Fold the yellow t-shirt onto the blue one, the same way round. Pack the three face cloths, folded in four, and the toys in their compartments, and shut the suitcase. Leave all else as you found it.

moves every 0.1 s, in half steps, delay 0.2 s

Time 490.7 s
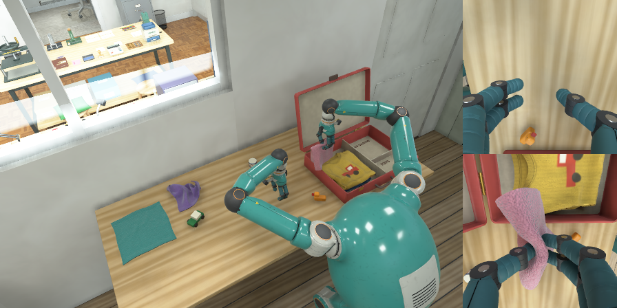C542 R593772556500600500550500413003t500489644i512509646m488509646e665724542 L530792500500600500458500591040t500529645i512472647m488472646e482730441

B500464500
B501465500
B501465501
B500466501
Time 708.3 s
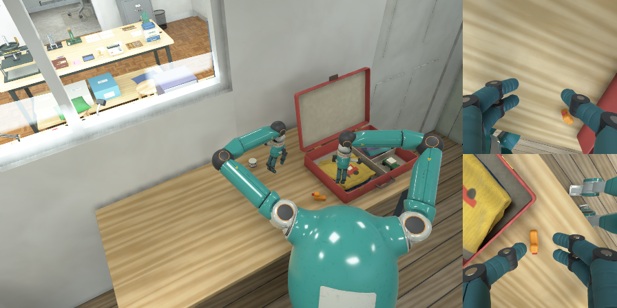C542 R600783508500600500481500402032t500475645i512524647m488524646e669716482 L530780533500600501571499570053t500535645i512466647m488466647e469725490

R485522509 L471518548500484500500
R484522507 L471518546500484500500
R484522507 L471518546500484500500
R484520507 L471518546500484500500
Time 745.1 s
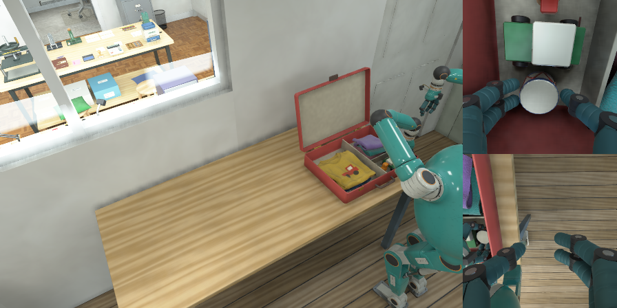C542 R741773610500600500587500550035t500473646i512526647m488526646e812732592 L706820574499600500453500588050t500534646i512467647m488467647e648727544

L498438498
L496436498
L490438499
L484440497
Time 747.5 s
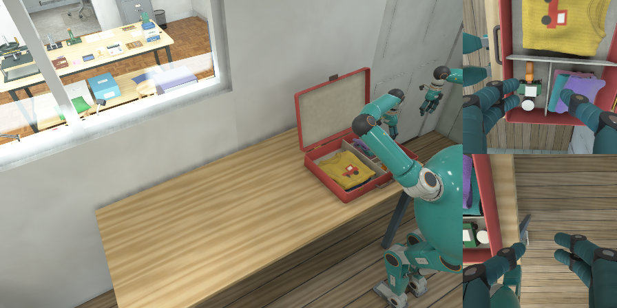C542 R741773610500600500587500550035t500473646i512526647m488526646e812732592 L665769562500600500453500588050t500534646i512467647m488467647e614708509

L428488479e469506448
L426488477
L422492475
L420494475
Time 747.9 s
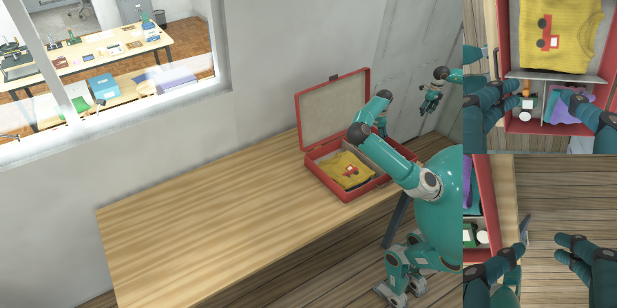C542 R741773610500600500587500550035t500473646i512526647m488526646e812733592 L650766558500600500453500588050t500534646i512467647m488467647e606710497

L416496475
L420498477
L453498485
L486500495
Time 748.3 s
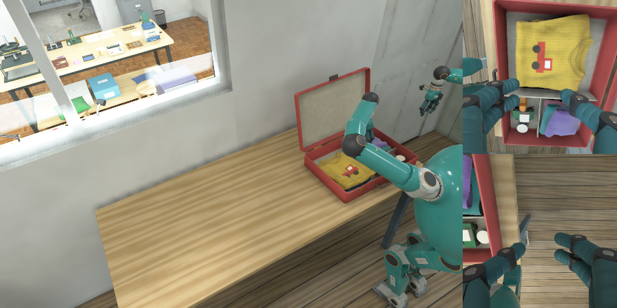C542 R741773610500600500587500550035t500473646i512526647m488526646e812732592 L632765552500600500453500588050t500534646i512467647m488467647e599715486

hold
L502500502
R498498502498502500500t500496500i500504500m500504500 L500500500
R491494515490510503500t500489500i500511500m500511500 L491500491
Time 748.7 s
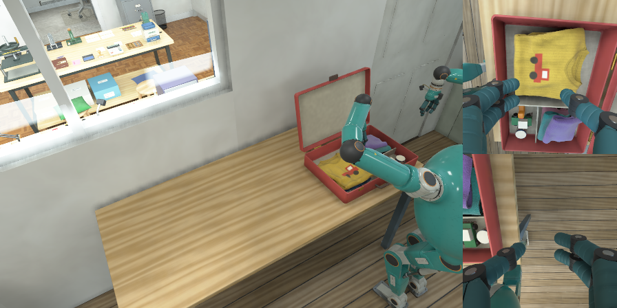C542 R741773610500600500587500550035t500473646i512526647m488526646e812732592 L626764550500600500453500588050t500534646i512467647m488467647e597716482

R486492529480518505500 L483502481e496500476
R482490537476522508500 L479502479
R480488537476524508500 L479502479
R480488535476524508500 L479502477
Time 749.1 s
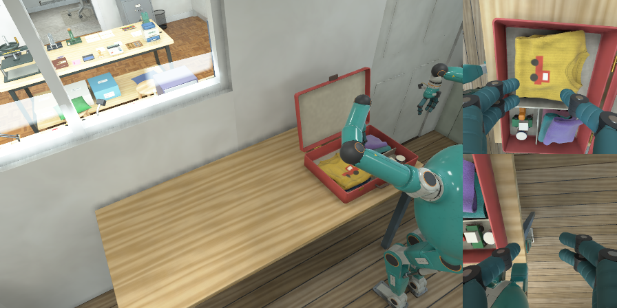C542 R739772613497600492590506543052t500465646i512534647m488534646e809733594 L624765548500600500453500588050t500534646i512467647m488467647e596717480

R482488533476522508500m500501500 L479502477
R482488533476522508500 L479504477
R480490533476524508500 L477504477
R480490533476524508500 L477504477
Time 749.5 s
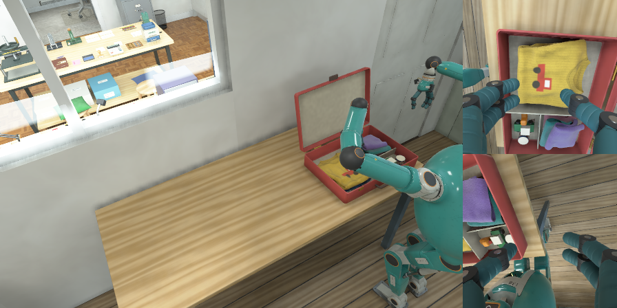C542 R734768621488595473596519522057t500462646i512536647m488536646e801734599 L619765542500600500453499588050t500534646i512467647m488467647e594719472

R480490533476522508500 L477504477
R480490533476522508500 L477506477
R480490531476522506500 L477506477
R480490531476524506500 L476506475
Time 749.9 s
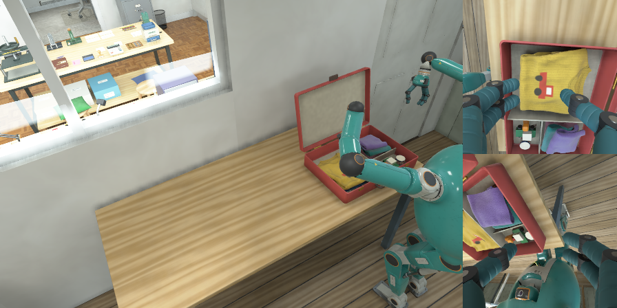C542 R730766628478589460597525503057t500462646i512536647m488537646e796736602 L614766538500600500453499588050t500534646i512467647m488467647e593721468

R480490531474524508500 L476506475
R480490529476522508500 L477506477
R480490529476522508500 L477506477498498500500
R478490529476524508500 L476506475
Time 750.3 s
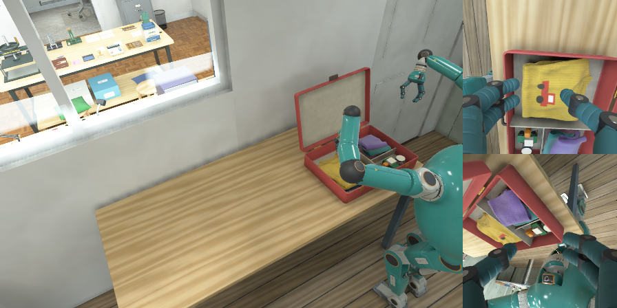C542 R725763635464577448593528478057t500462646i512536647m488537646e785738606 L608768532500600501453499588050t500534646i512467647m488467647e592725460

R478490529476524508500 L474508476
R480490527476522508500e456502509 L474508476
R480492525476520506500e452490503 L477506477
R483494519480516505500e456484501 L481504481
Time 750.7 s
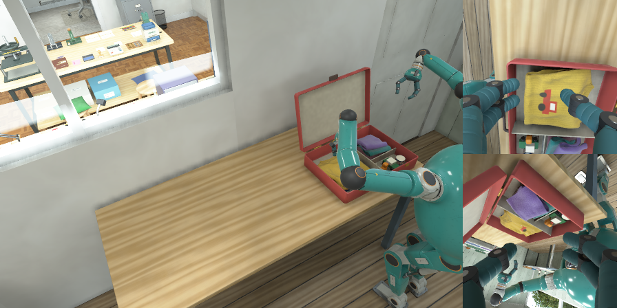C542 R720761641452567443587528459057t500462646i512536647m488537646e778740608 L604769527500600500452500588050t500534646i512467647m488467647e592727456

R487494515488512505500e468484498 L487504487
R491494513492512505500e478488497 L489504491e504498494
R493496510490512503500e484498499 L489504491e501506490
R493498508492510503500e488506503 L487504487
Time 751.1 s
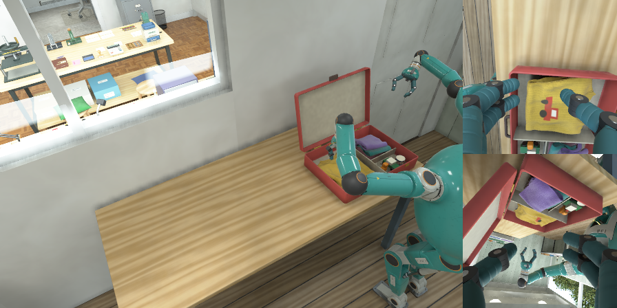C542 R716759645442556441580524444057t500462646i512536647m488537646e768738608 L599770523500600500452500588050t500534646i512467647m488467647e593728451

Re498502502 L481506481
L481506481
L489504489
hold
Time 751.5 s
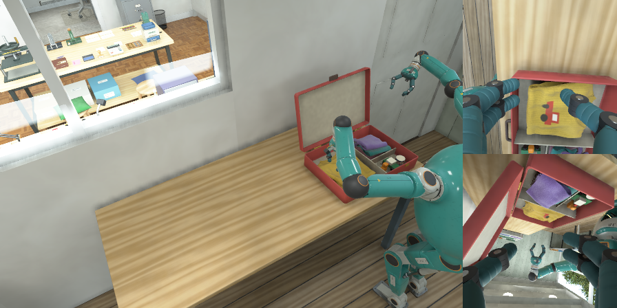C542 R714758647437552442575522438057t500462646i512536647m488537646e766738608 L596771520500600500452500588050t500534646i512467647m488467647e593730448

hold
R486496505490508503500 L490504493
R471492512480516505500 L481508483
R465492514478520505500 L477510479
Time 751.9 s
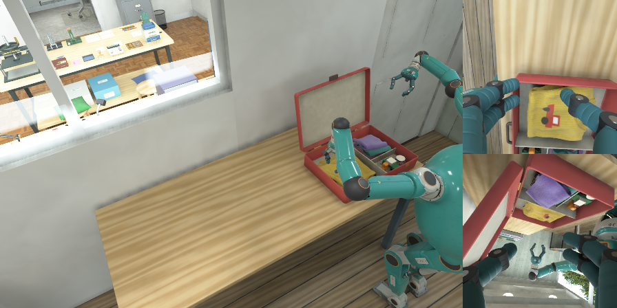C542 R715759647437552442575522438057t500462646i512536647m488537646e767738608 L595772519500600500452500588050t500534646i512467647m488467647e593731447

R465492514478520507500 L477510481
R467490514478520507500 L479508481
R467492516478520507500 L481508479
R465492516478520505500 L479508479
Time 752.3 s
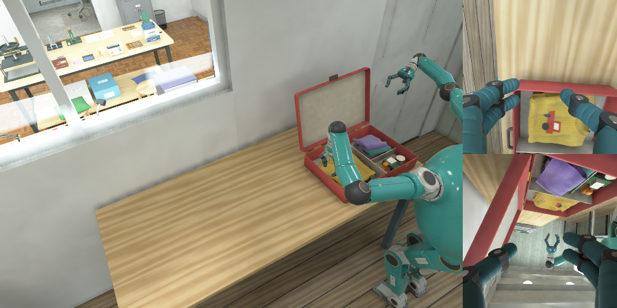C542 R707756650427540445565515425057t500462646i512536647m488537646e762742609 L590774515500600500452500588050t500534646i512467647m488467647e594733443

R465492514478522505500 L477510481
R467492514478522507500 L479510481
R469492514478520507500 L481508481
R467492514478520507500 L479508481500502500500
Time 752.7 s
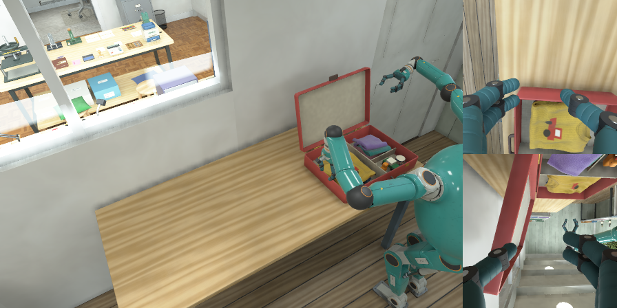C542 R699754653418528451552503415057t500462646i512536647m488537646e765743609 L585776511500600500452500588050t500534646i512467647m488467647e595735439

R465492516478520507500 L477510479
R467492514478520505500e518490497 L479510479
R467492514480522505500 L479508481
R467490514480522505500 L479508481
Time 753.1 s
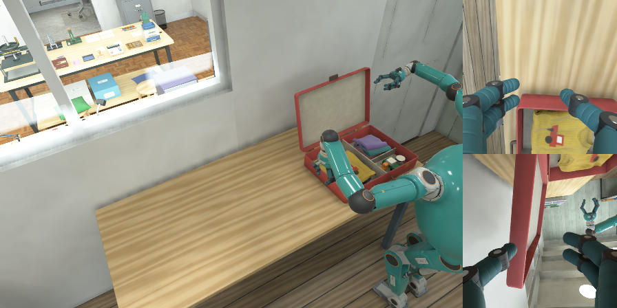C542 R692752657410516460538491408057t500462646i512537647m488537646e770743609 L581778506500600500453500588050t500534646i512467647m488467647e596737435

R469490512480518507500 L481508483
R480496507488512505500 L487506489
hold
R500500502500500500500
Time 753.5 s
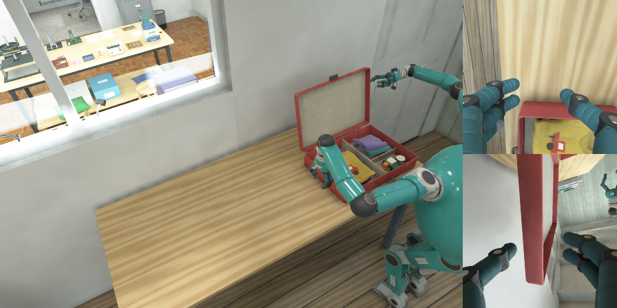C542 R683750660404506474524476406057t500462646i512537647m488537646e775741609 L576780502500600500453500588050t500534646i512467647m488467647e597739432

R500500500
hold
hold
R496500500
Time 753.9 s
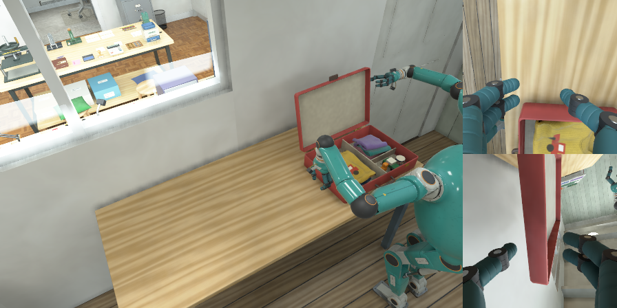C542 R683750660403506475523476406057t500462646i512537647m488537646e774741609 L576780502500600500453500588050t500534646i512467647m488467647e597739432

R492502501
R488502501
R488502501
R488502501
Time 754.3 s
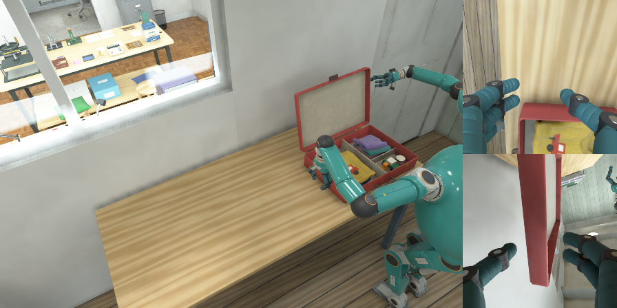C542 R682750660403506475523476406057t500462646i512537647m488537646e774741609 L576780502500600500453500588050t500534646i512467647m488467647e597739432

R488502501
R490502501
R490502501
R488500499
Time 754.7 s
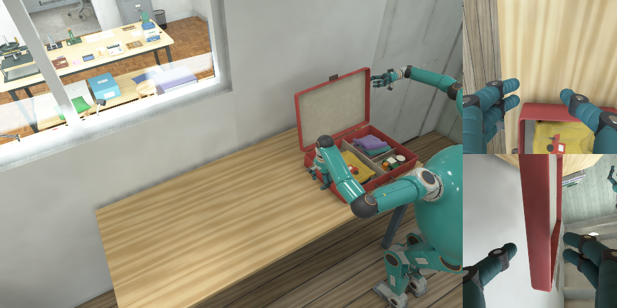C542 R679751660403506475523476406057t500462646i512537647m488537646e771742609 L576780502500600500453500588050t500534646i512467647m488467647e597739432

R488500497
R490500497
R490500497
R490500497
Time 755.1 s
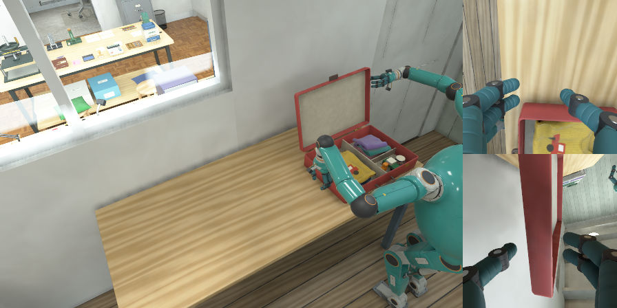C542 R677751660403506475523476406057t500462646i512537647m488537646e770742609 L576780502500600500453500588050t500534646i512467647m488467647e597739432

R490500497
R490500497
R490500497
R490500495
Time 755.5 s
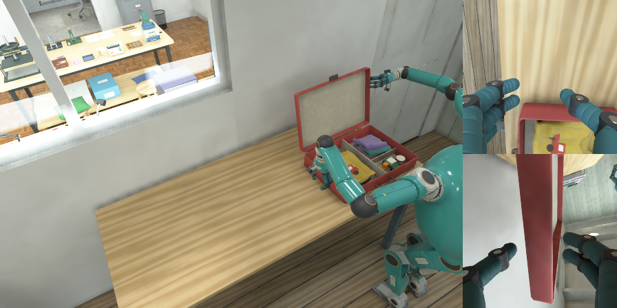C542 R675751659403506475523476406057t500462646i512537647m488537646e769742609 L576780502500600500453500588050t500534646i512467647m488467647e597739432

R490500495
R490500495
R490500495
R490500497
